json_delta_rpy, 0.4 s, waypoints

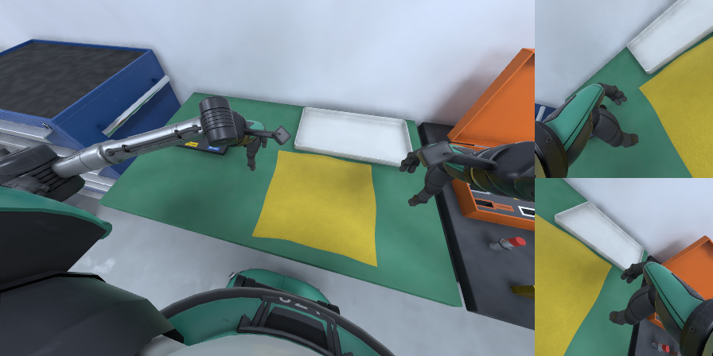R 408 -209 130, 1 1 -100, 100 1 1, 70, tips 15 5 125, 24 89 125, 6 90 125, -10 40 66, -22 39 60. L 444 154 84, 1 0 -100, -100 -2 -1, 71, tips 15 -4 124, 24 -89 125, 6 -90 126, -10 -40 66, -21 -39 59. Base. Head 16 49. Camera 134 21 467, 52 18 -83, 27 -96 -4

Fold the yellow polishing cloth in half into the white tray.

{"right": {"position": {"x": -3.2, "y": 50.3, "z": -57.6}, "rotation": {"roll": 0.0, "pitch": -0.4, "yaw": 0.3}, "thumb": {"thumb_x": 0.1, "thumb_y": -0.2, "thumb_z": 0.0}, "index": {"index_x": 0.0, "index_y": -0.1, "index_z": -0.8}, "middle": {"middle_x": 0.0, "middle_y": 0.2, "middle_z": 0.0}, "ring": {"ring_x": 0.0, "ring_y": 0.0, "ring_z": 0.4}, "little": {"little_x": 0.3, "little_y": -0.2, "little_z": 0.5}}, "left": {"position": {"x": -37.2, "y": -69.5, "z": -17.5}, "rotation": {"roll": 0.0, "pitch": 0.0, "yaw": -0.5}, "thumb": {"thumb_x": 0.1, "thumb_y": -0.1, "thumb_z": 0.0}, "index": {"index_x": 0.0, "index_y": -0.2, "index_z": 0.0}, "middle": {"middle_x": 0.0, "middle_y": -0.2, "middle_z": 0.0}, "ring": {"ring_x": 0.2, "ring_y": 0.4, "ring_z": -0.6}, "little": {"little_x": -0.2, "little_y": -0.4, "little_z": -0.8}}, "base": {"forward": 0.1, "left": 0.1, "turn_left": 0.0}, "head": {"pan": -0.1, "tilt": 0.0}}
